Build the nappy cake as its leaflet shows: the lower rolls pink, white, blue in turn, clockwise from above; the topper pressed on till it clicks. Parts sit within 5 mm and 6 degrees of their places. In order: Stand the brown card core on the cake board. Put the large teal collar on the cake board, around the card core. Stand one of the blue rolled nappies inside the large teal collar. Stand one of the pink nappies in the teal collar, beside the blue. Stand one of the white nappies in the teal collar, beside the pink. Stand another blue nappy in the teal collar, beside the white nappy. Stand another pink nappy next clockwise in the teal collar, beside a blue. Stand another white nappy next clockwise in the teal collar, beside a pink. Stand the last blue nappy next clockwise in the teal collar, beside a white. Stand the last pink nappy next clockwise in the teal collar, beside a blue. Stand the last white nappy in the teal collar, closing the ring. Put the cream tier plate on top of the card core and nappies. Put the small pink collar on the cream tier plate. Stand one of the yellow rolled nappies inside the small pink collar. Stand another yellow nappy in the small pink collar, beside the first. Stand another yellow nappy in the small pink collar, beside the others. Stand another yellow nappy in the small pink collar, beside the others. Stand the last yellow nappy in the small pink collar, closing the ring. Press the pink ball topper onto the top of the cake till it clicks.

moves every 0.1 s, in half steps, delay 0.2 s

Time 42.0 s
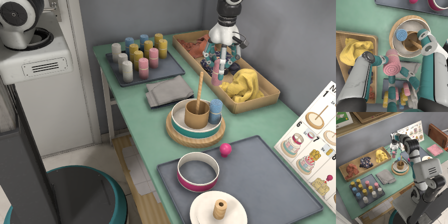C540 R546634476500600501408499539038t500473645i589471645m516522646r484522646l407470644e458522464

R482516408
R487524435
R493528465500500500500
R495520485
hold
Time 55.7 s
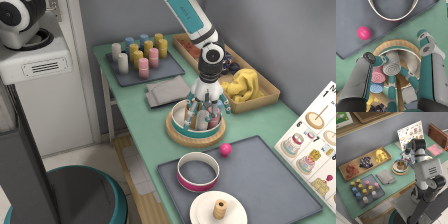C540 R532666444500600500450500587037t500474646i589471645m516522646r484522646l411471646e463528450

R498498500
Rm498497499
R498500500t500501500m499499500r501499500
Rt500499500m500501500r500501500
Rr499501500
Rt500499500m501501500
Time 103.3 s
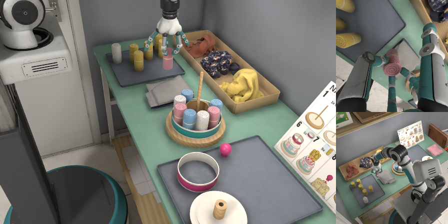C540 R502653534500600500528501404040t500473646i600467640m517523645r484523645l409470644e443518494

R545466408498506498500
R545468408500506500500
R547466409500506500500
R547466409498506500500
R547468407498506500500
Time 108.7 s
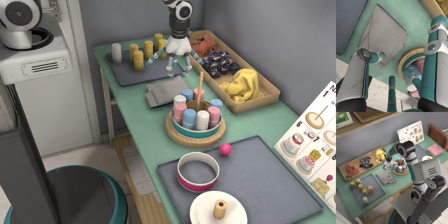C540 R507658503499600499514499401059t500462646i611464631m522531646r478531647l388464629e449516478

R427500574502502500500i504499496
R427500574
R427500574i503499497
R427500574
R427500574502502500500
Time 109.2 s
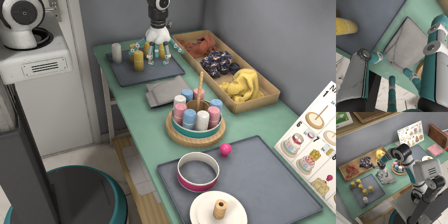C540 R487658524500600499512499401059t500462646i611464631m522531646r478531647l388464629e439513489

R427500572
R427498572
R427498574500502502500
R429500573
R429500573
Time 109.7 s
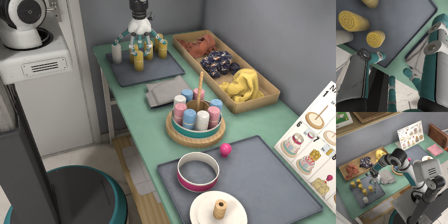C540 R467658545500600499511499401059t500462646i612464630m522531646r478531647l388464629e430512499

R427500574502502500500
R427500574
R429502573
R430510569
R437518561502502502500
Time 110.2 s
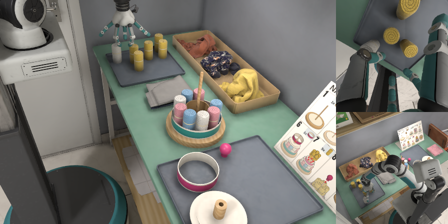C540 R448659566500600499510499400059t500462646i612464630m522531646r478531647l388464629e420515510

R455524542
R476526523
R489518508
hold
hold
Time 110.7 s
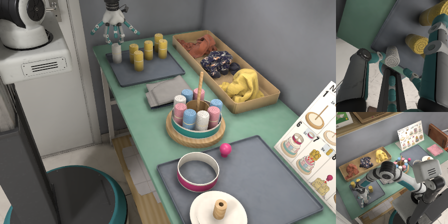C540 R436665579500600499509499400059t500462646i612464630m522531646r478531647l388464629e414522519

hold
hold
hold
R501496496
hold
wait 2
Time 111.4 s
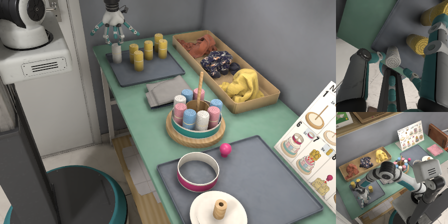C540 R436665579500600500509500400059t500462646i612464630m522531646r478531647l388464629e414522519

R500520498t500503500i501499499m499497500r502497500
R502538498t500507500m497495500r504494500
R502538498t500510500m495492500r506492500
R500524498t500505500i501500499m494492500r503495500
R499510496t500505500m497496500r503495500
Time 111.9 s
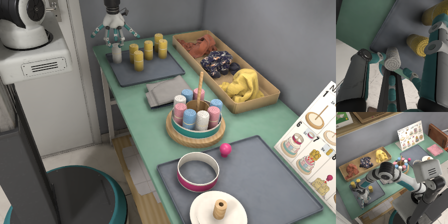C540 R436670578499600499509500400055t500465646i612463630m521529646r479528647l388464629e415525521

Rt500501500m500501500r501499500
Rt500504499m499499499r503497499l500500501
R500496498t500507497i498501502m497496498r504495497l502501503
R500476498i494502505m497495498l506502505
R499452496t500507497i492503506m496495498r504494497l506502505
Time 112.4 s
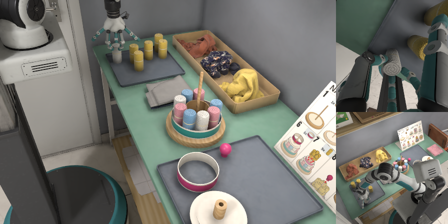C540 R436673579500600500509500400043t500471647i611464631m518525647r483524647l387463629e416527523

R501422494i493502506l506502505
R504404491500502498500i494502505l506502505
R518400478500506498500i494502504m497496498l506502505
R534408465500508500500i496501503l506502504
R552430445500512502500i498500501l506502504
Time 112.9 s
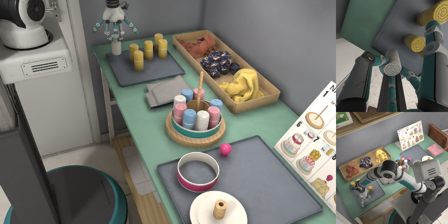C540 R437658578500600500508500400040t500472646i603467638m517523646r484523646l394466635e413517515

R566454432498518500500l507502504
R573474424498520500500m498496499l507502504
R574486422500520500500
R574492422500518500500l505502503
R574492422498518498500
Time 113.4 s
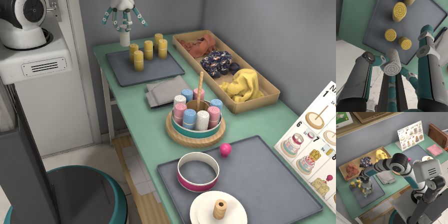C540 R452642563500600500495500400039t500473646i596468642m516523646r484522646l404469642e416507500

R576490422498520498500
R576490420500520498500
R574492420500520500500
R574492420500520500500
R576492422500520498500
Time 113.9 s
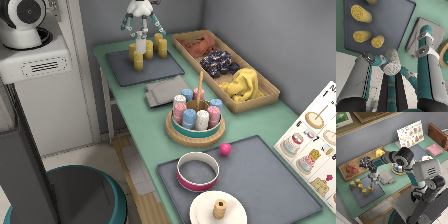C540 R472640542500600500477500403038t500473646i596468643m516522646r484522646l409471645e423504490

R574492422498518498500
R574492422498518498500
R576490422500520498500
R574490420500520500500
R574492420500520500500
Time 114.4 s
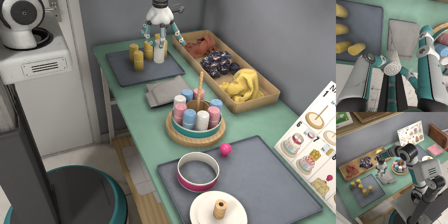C540 R493638521500600500459500409037t500474646i596468643m516522646r484522646l409471645e431505481

R576492422500520498500
R576492422498518498500
R574492422498518498500
R574492420500520498500
R574492420500520498500
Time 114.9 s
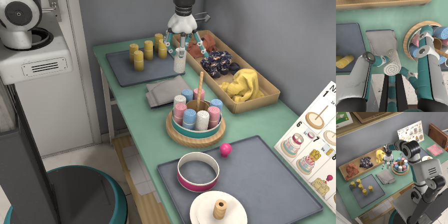C540 R514636500500600500443500418037t500474646i596468643m516522646r484521646l409471645e440508474

R574494422500520500500
R573500426500518500500
R566510432500516498500
R545522450498512498500
R525526471498508498500
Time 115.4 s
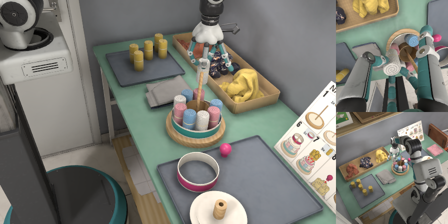C540 R535635479499600501429500430037t500474646i596468643m516522646r484521646l409471645e451515466

R508516488m497497498l501500500
hold
R498498500
hold
R498502500
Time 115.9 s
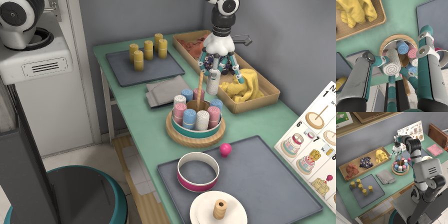C540 R542640472500600500425500434037t500474646i596468643m516522646r484521646l410471645e457521463

R498514500
R496528501
R498538498
R498542498500500498500
R498544498
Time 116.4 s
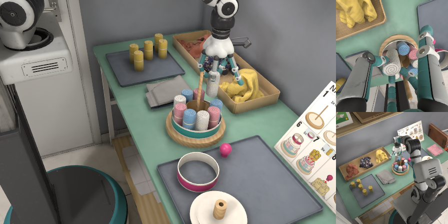C540 R542643472500600499425500434037t500474646i596468643m515521645r484521646l410471645e458522463

R498542498
R498540498
R500540500
R498540500
R498536498
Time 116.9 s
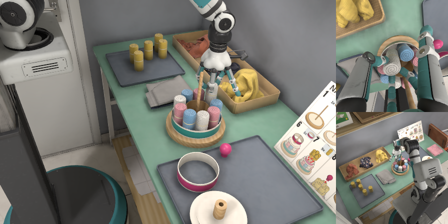C540 R542655472501600499425500434037t500474646i596468643m515521645r484521646l410471645e463528464

R498532498
R500528498
R498516498
R498504498
hold
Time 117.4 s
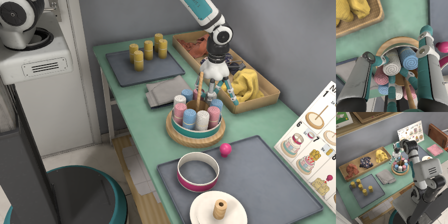C540 R542666472501600499425500434037t500474646i596468643m515521645r484521646l410471645e466534464

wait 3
R498498500
hold
R498498500
R498498500500500502500
hold
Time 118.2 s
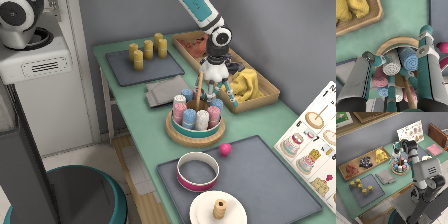C540 R542666472501600499425500434037t500474646i596468643m515521645r484521646l410471645e467534464

Rt500504499i503499498m499497499r502497499l501500500
Rt500501500i501500499m500499500r501499500
R498500498t500499500i501500500m500501500r500501500l499500500
Rm500501500l499500500
Rm500501500r499501500
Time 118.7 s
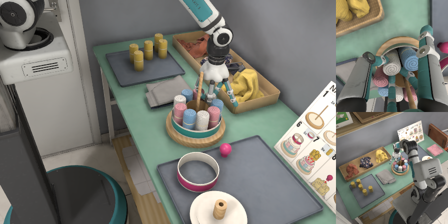C540 R541666472500600499425499434037t500473646i596468643m516521646r484521646l411471645e467534464

Rt500499500m501501500
Rt500497500i502499499m502503500r498503500l497499499
Rt500497500r497503500
Rl498499499
R498486500r499501500
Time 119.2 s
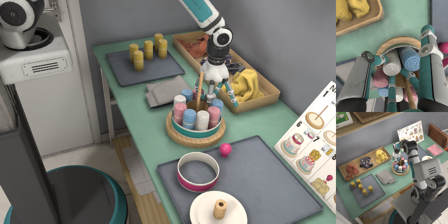C540 R541666472500600499425499434043t500471646i597468642m517524646r483524646l408470644e467534464

R498472500
R498468500m500499500
R498472498i503499498l497499498
R498482498t500499500i509497493m501500500l489497493
Ri508498494r500501500l487496492
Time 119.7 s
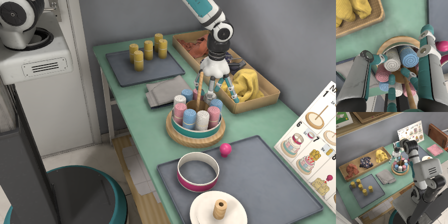C540 R541662472500600499425500434046t500469646i597468642m518525646r481526646l407470644e465532464

Rt500499501i511497491m501501501l487496491
Rt500499501i510497492m501501501l490496492
R500496498l495498495
R507480495i505498496l494498494
R518464486i504499496l496499496
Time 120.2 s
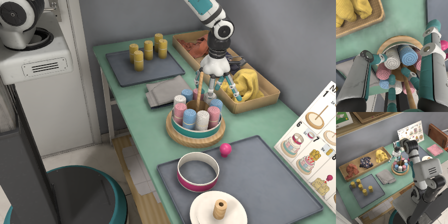C540 R541660472500600499425499434049t500468647i606465635m519526647r481526646l392465634e465531464

R543464469i503499497l498499498
R568478450
R574494432
R563504418l495499495
R536508405i501500499
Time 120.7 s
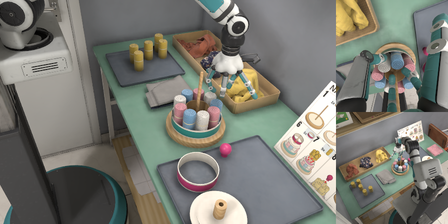C540 R553654464500600499425499434049t500468647i612463630m519526647r481526646l392465634e467533461

R508510396
R487508393
R475508393500498498500
R473508395
R471508396500500500500
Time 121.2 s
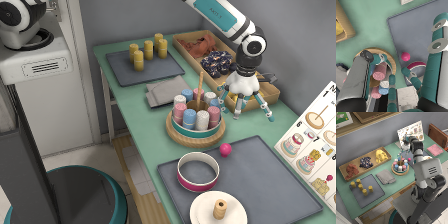C540 R558657437500600500425500434049t500468647i613463629m519526647r481526646l392465633e471542448

R471508396
R471508396
R469508396
R469506396
R469506396
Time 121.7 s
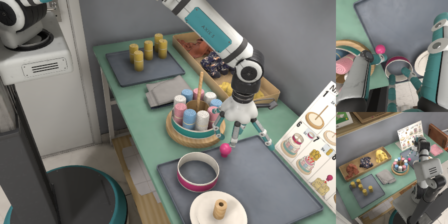C540 R551659408500600500425500434049t500468647i613463629m519526647r481526646l392465633e468542434

R471508396
R471508396500498500500
R469510396
R470516400
R474524409
